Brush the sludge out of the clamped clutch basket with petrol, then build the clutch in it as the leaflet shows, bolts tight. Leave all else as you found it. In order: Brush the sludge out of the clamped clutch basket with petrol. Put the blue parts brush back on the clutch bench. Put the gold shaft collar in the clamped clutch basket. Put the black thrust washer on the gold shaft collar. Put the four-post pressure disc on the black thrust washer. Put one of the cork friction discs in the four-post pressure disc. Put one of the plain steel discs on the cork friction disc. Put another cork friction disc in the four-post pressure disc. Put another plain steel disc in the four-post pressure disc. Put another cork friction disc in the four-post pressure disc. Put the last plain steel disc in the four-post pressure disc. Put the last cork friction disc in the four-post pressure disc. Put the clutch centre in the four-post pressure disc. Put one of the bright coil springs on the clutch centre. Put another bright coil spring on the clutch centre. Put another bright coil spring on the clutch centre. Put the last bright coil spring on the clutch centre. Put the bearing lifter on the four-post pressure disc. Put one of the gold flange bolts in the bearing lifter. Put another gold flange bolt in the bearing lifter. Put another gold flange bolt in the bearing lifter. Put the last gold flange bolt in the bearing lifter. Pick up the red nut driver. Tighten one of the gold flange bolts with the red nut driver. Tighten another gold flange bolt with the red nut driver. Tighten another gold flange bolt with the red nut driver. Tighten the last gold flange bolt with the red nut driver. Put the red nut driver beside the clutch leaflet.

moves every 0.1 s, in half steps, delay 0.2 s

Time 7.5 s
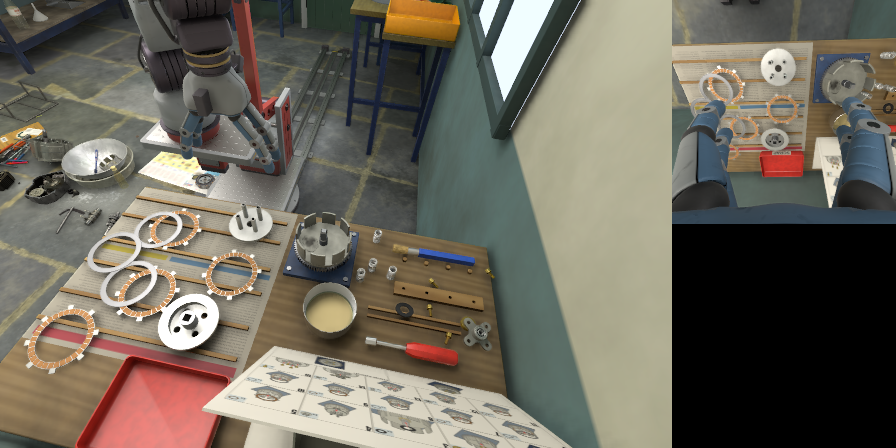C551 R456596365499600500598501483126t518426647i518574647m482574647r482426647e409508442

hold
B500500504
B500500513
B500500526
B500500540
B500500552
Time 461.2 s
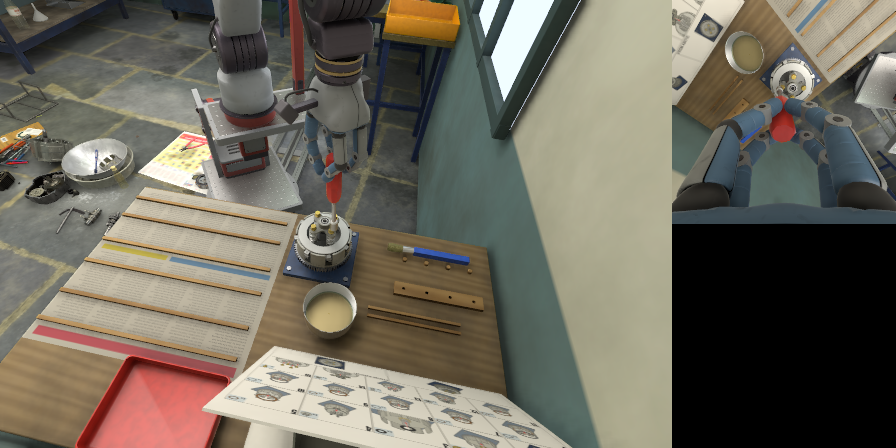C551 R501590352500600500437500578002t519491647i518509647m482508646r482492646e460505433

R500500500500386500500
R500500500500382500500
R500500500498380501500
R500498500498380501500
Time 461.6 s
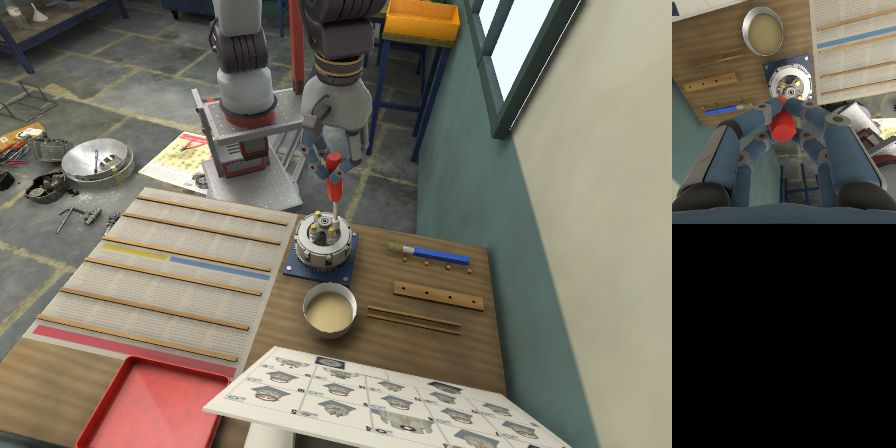C551 R501590352500600501403500524002t519491647i518509647m482508646r482492646e460505433

R500498500500382500500
R500500500500382500500
R500500500499382498500
R500498500499380498500
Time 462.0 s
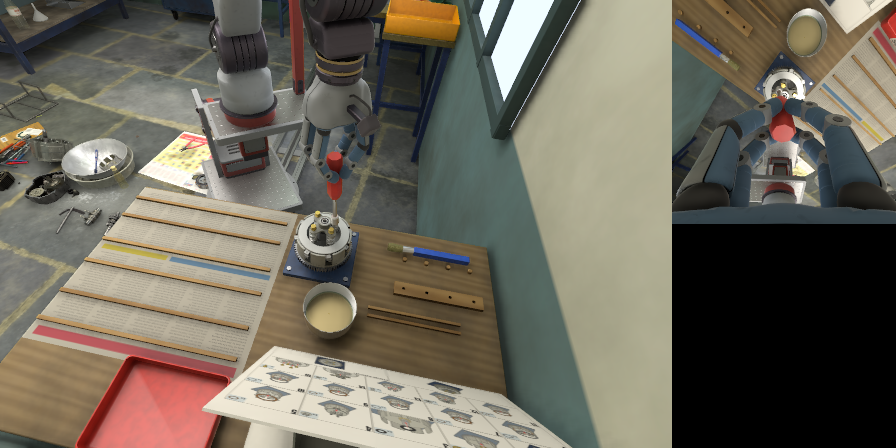C551 R501590352500600500420500440002t519491647i518509647m482508646r482492646e460505433

R500500500500380500500
R500500500498382501500
R500500500498382501500
R500498500500380500500
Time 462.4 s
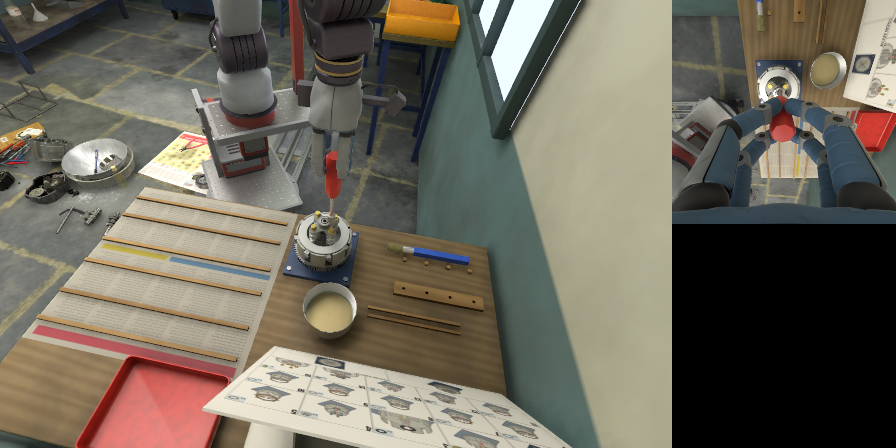C551 R501590352500600501496501400002t519491647i518509647m482508646r482492646e460505433

R500500500500380500500
R500500500500382500500
R500498500500382500500
R500498500500380500500
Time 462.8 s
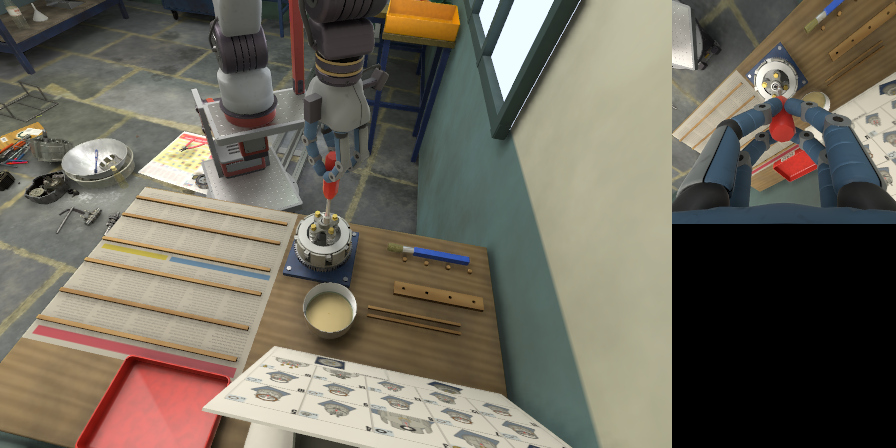C551 R501590352500600500575500434002t519491647i518509647m482508646r482492646e460505433

R500498500498380501500
R500500500498382501500
R500500500500382500500
R500500500500380500500
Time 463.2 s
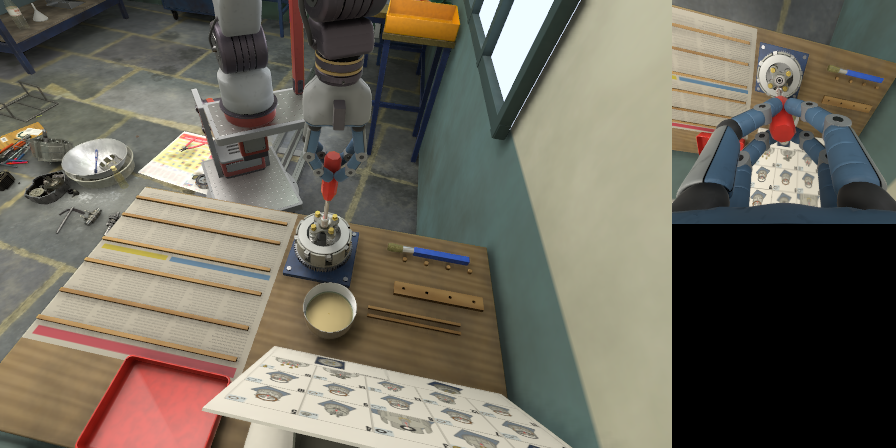C551 R501590352500600500599500517002t519491647i518509647m482508646r482492646e460505433

R500500500500380500500
R500498500500382500500
R500500500500382500500
R500500500498388499500
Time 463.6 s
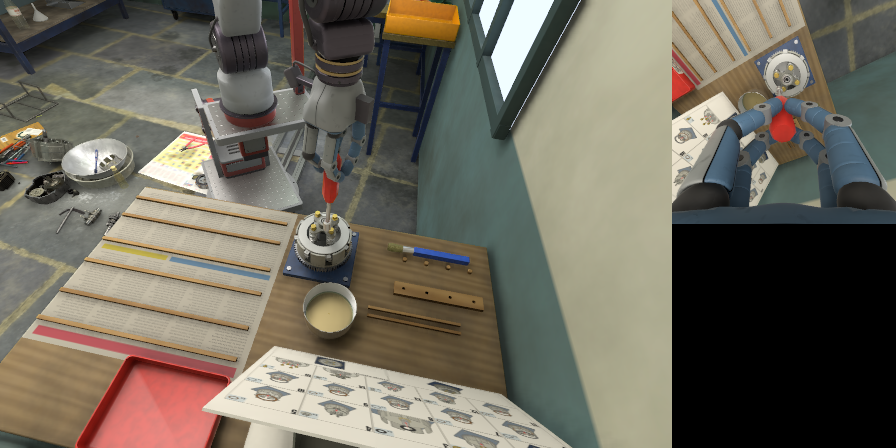C551 R501590352500600500549500587002t519491647i518509647m482508646r482492646e460505433

R500500500498430499500
R498498501500474500500
hold
hold
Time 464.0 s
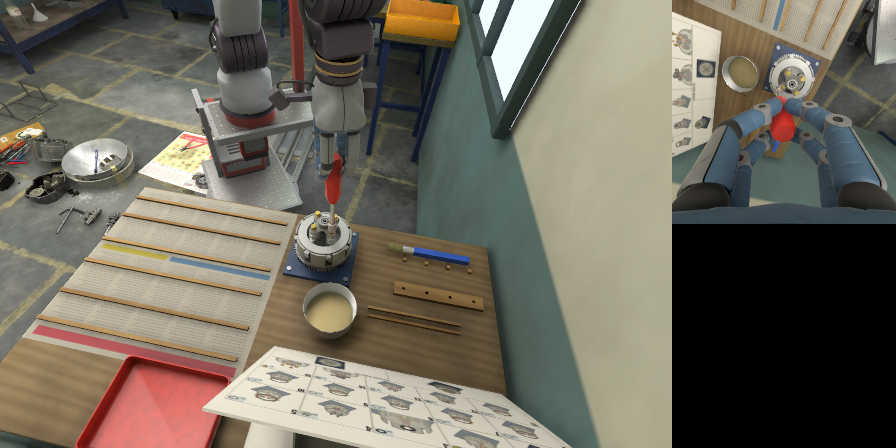C551 R501590352500600500477500597002t519491647i518509647m482508646r482492646e460505433

R502498501
R505498503500498500500
R505500503
R502500501
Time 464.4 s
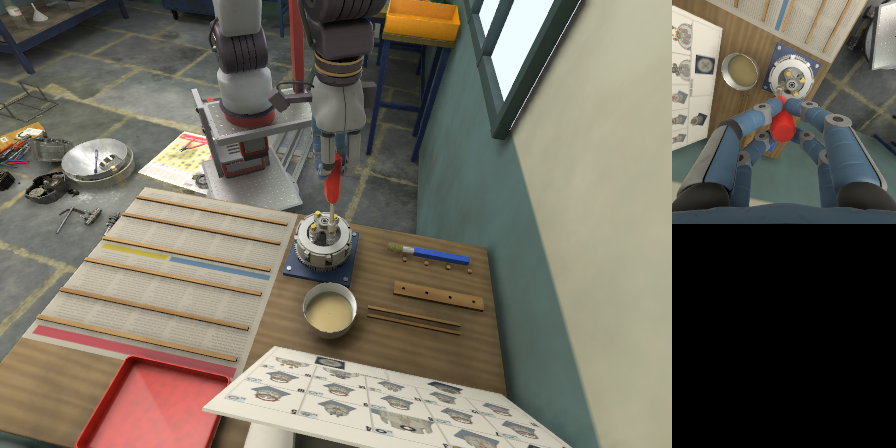C551 R501590352500600500475500597002t519491647i518509647m482508646r482492646e460505433

hold
hold
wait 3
R499504498505500503500
R499508496509500504500
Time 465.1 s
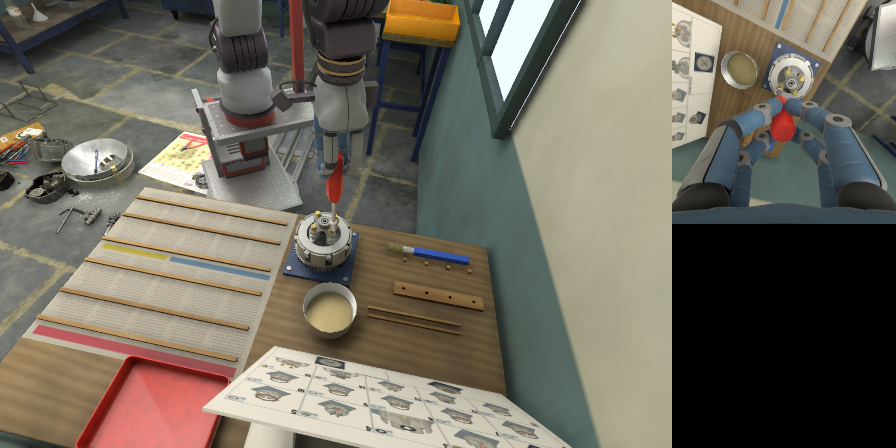C551 R502590352500600500474500597002t519491647i518509647m482508646r482492646e460505433

R500508494509500504500
hold
hold
hold
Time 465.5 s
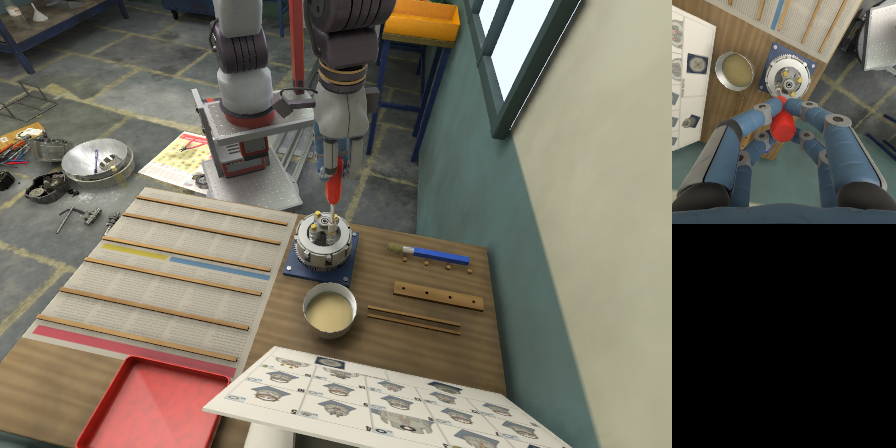C551 R502591352498600506474494596002t519491647i518509647m482508646r482492646e462507430

hold
hold
hold
R500502500
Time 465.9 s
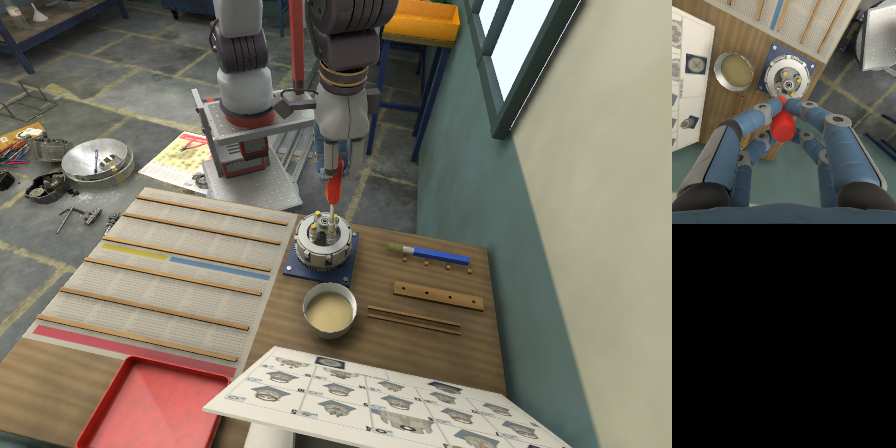C551 R502591352498600506474494596002t519491647i518509647m482508646r482492646e462507430

R500504500
R500504500500510500500
R500504500500528500500
R500502500500566500500
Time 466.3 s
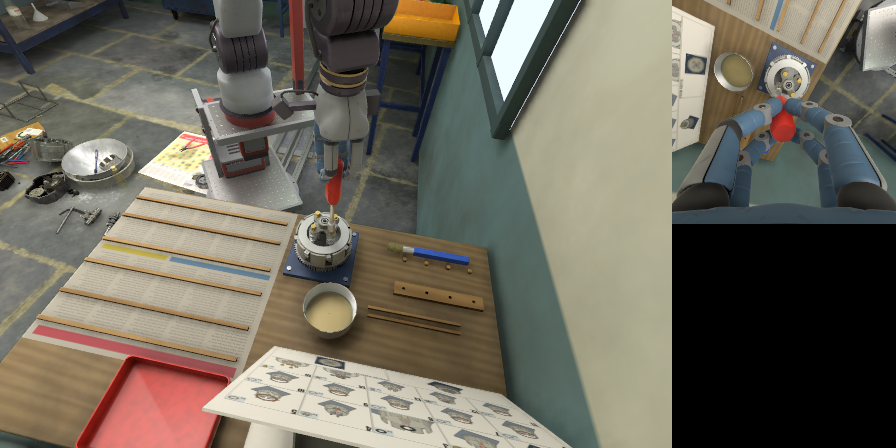C551 R502592352498600506474494596002t519491647i518509647m482508646r482492646e462507429

R500500500500600500500
R502500499501616498500
R501500498501618498500
R499500498500618500500
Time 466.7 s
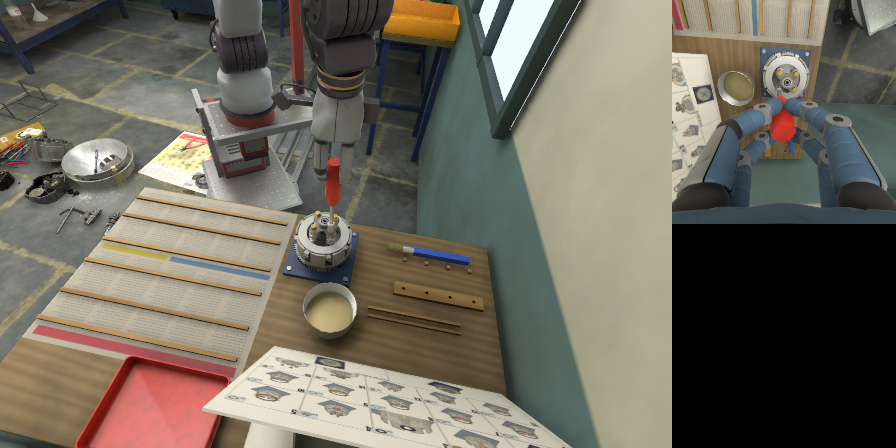C551 R502592352500600506520494598002t519491647i518509647m482508646r482492646e461507430

R502500499500620500500
R502500499502620499500
R499502498502618499500
R498502499500618500500
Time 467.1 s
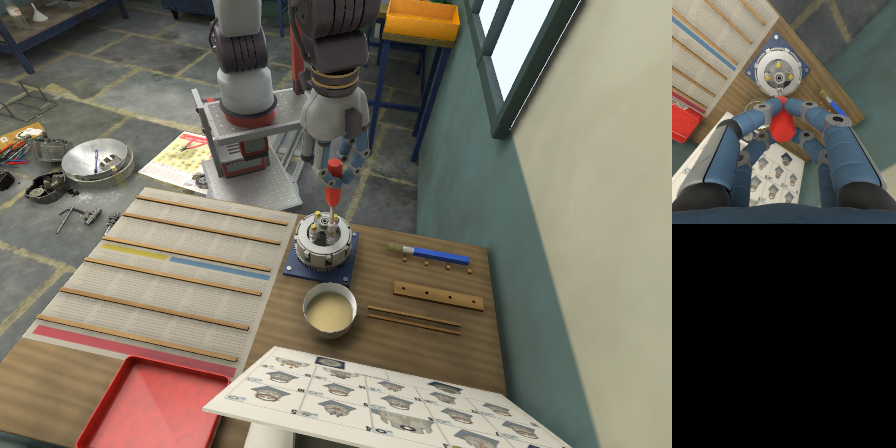C551 R502593351506600503588494546002t519491647i518509647m482508646r482492646e460506431

R499500498500620500500
R500500500502620499500
R498502499502620499500
R498502501500620500500
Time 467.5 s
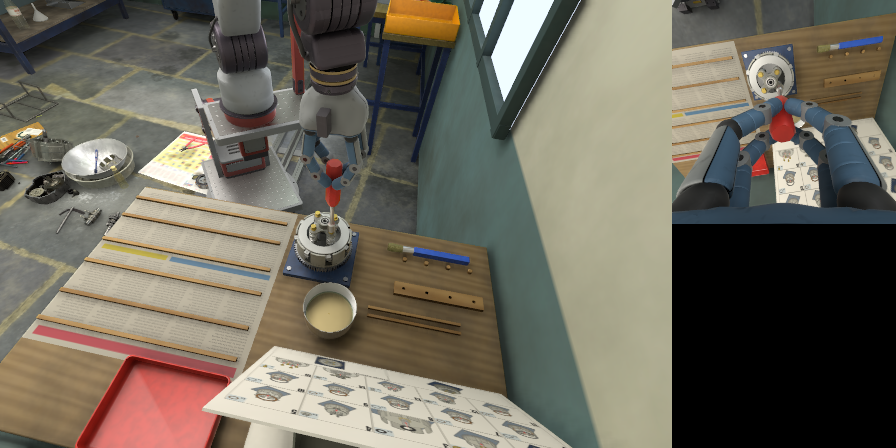C551 R502593351506600498592494460002t519491647i518509647m482508646r482492646e459504433

R498502501500618500500
R498502501500618500500
R498502501502620499500
R500502500502620499500
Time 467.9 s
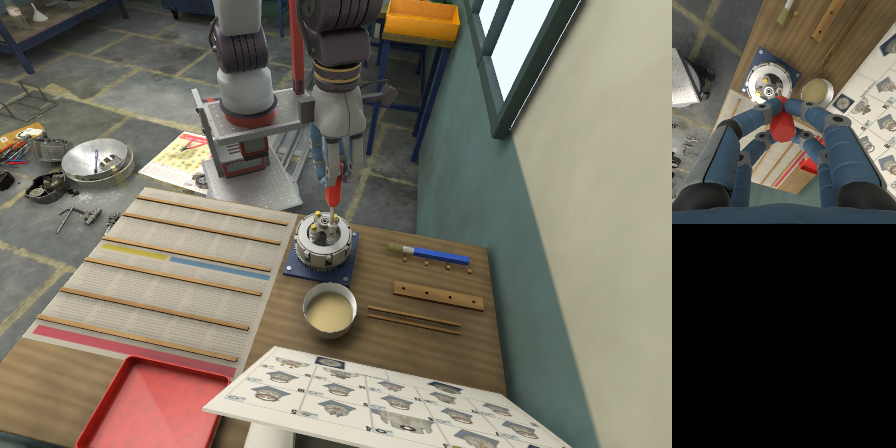C551 R502593351502600494527494404001t519491647i518509647m482508646r482492646e460504435

R500502500502620499500
R499502502504620499500
R499502502503620497500
R498504501501618498500
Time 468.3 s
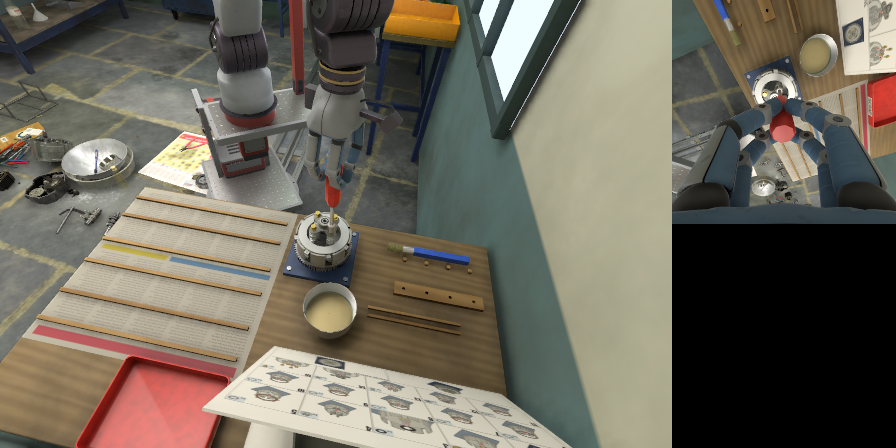C551 R501593351498600495452494413001t519491647i518509647m482508646r482492646e461505433

R501504502501618496500
R501502502501620496500
R501502502501620496500
R501502502501620496500
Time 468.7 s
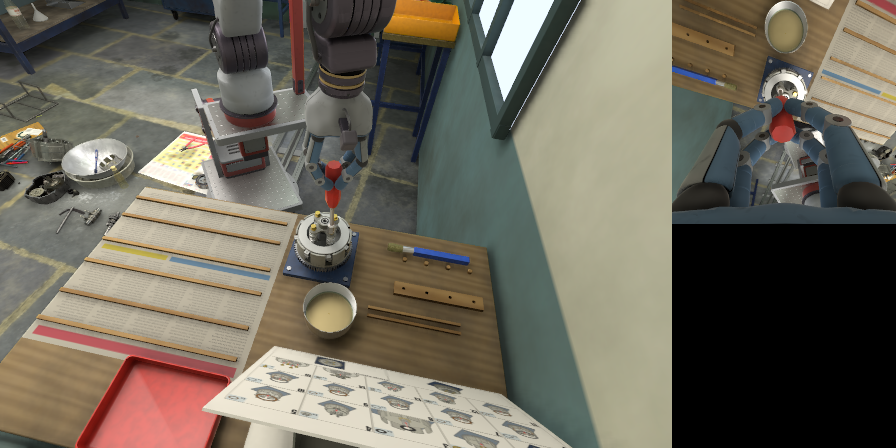C551 R501594351497600499400497494001t519491647i518509647m482508646r482492646e461506432

R501502502499612498500
R502502501499570498500
hold
R500500500500504500500
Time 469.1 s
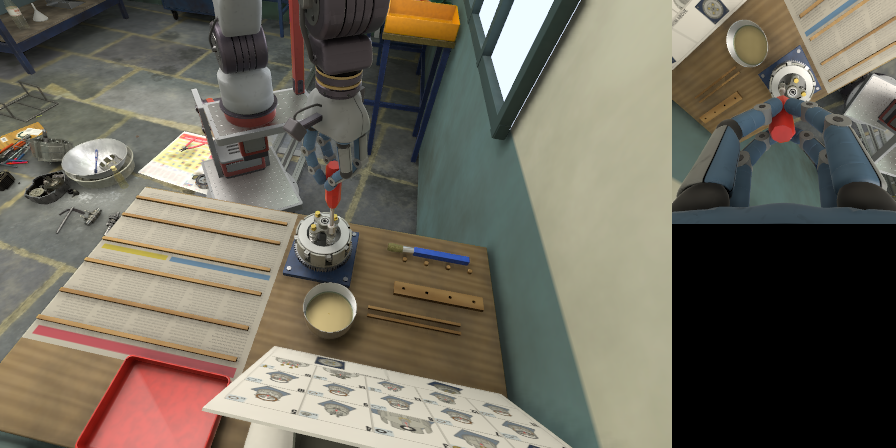C551 R501594352500600500425500566001t519491647i518509647m482508646r482492646e461505432

hold
hold
Rt499501499
Rt499499499i500501500m500502500r500498500
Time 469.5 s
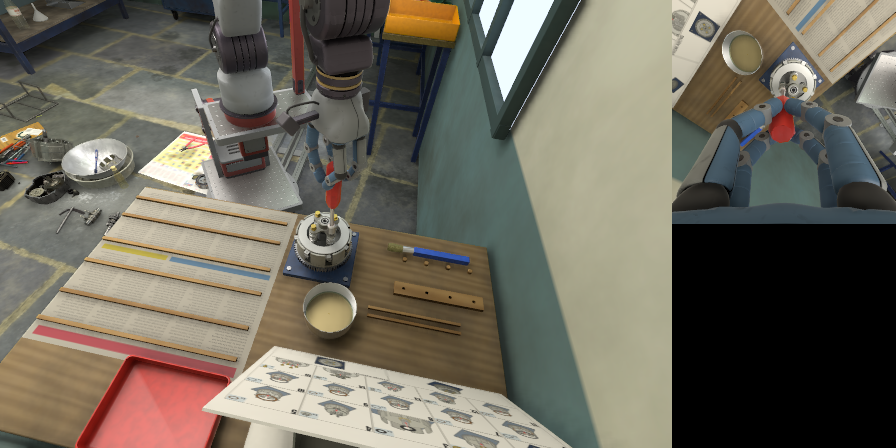C551 R501594352500600500440500580001t519491647i518509647m482508646r482492646e461505432

Rt499495499i500505500m500505500r500494500
Rt499493500i500508500m500508500r500492500
Rt499493500r500492500
Rt499495500r500493500
Rr500495501
Rr500496501
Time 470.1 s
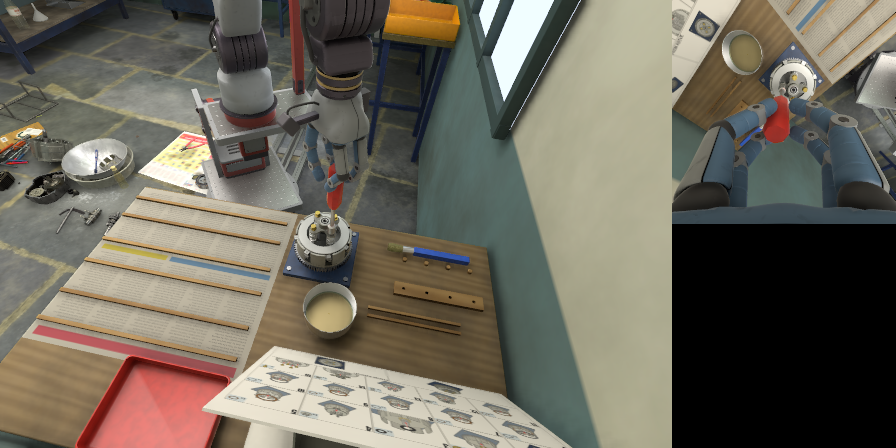C551 R501594352500600500440500580014t519484647i518515646m482514646r482486646e461505432

R500500500500496500500i500499500m500499500r500499501
R500500500500480500500t499506498i500492497m500492497r500507498
R500500500500460500500t500511496i500485494m500486494r500514494
R500500500500426500500t500513495i500483493m500483493r500518493
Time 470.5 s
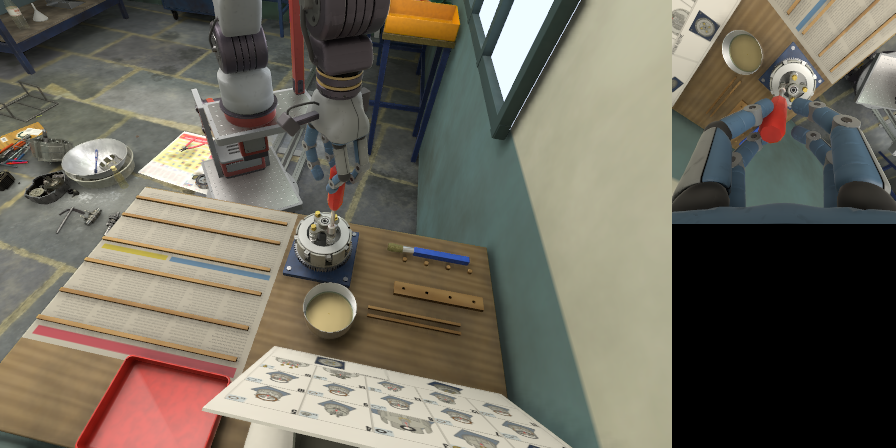C551 R501594352500600500439500579019t519481647i518516647m482516646r482482646e461505432

R500500500500398500500t500508498i500491497m500491497r500511496
R500500500498384501500t499503500i500497500m500498501r500504500
R500500500498382501500t499499501i500502501m500503502r500500501
R500500500500382500500i500500501m500501502
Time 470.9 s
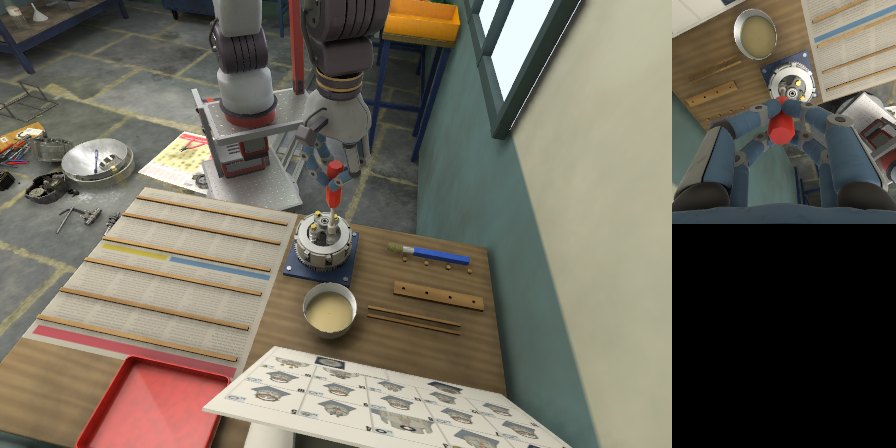C551 R501595352500600500408500538000t519490644i518506643m482505642r482492643e461506432

R499502498500380500500i500501501m500502501r500499500
R499502498500380500500t500499501m500502501r500499501
R500502500500382500500i500502501m500502501r500498501
R500502500500382500500t500498501i500502501m500502501r500498501
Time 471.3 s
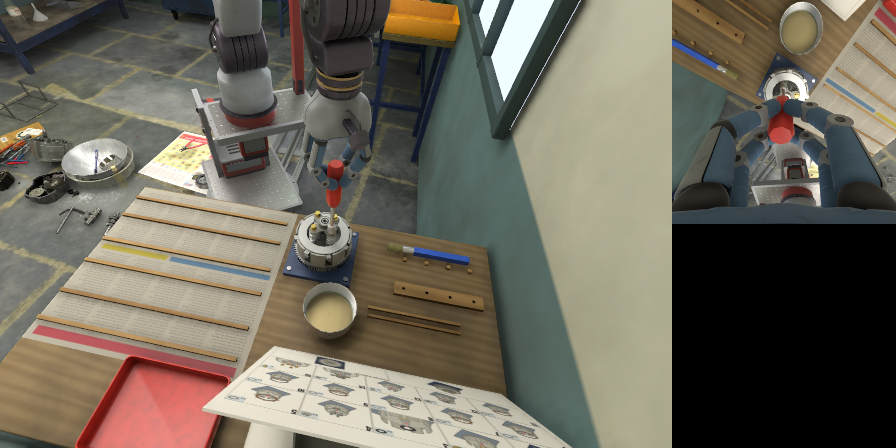C551 R501594352500600500412500453002t519489645i518508644m482507645r482491645e461505432

R500502500500382500500t499499501m500502501
R500502500500382500500t499496501i500506501m500506501r500496501
R500502500498380501500t499499501i500502501m500503501r500499501
R500500500498380501500t500497500i500504500m500505500r500497500
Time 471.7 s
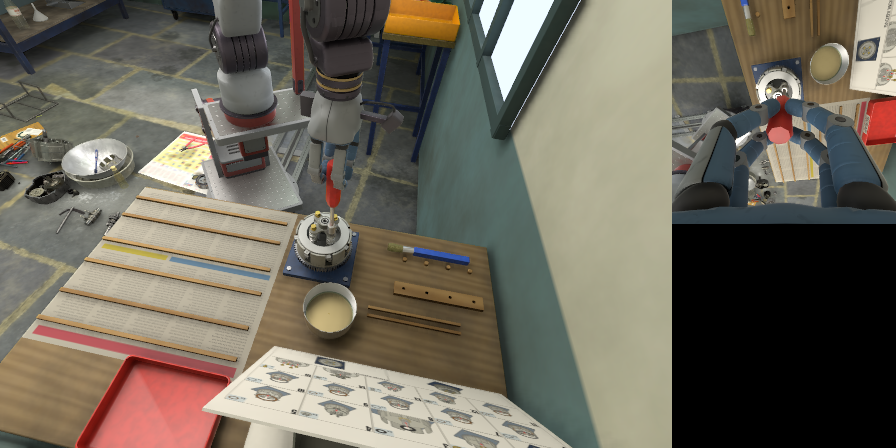C551 R501595352500600500470500405004t519489645i518509645m482509645r482489645e461506432

R502500499500382500500i500503501m500503501r500497501
R501502498500382500500t500497500i500504500m500504500r500496500
R499502498500382500500
R500500500500382500500i500502500m500502500
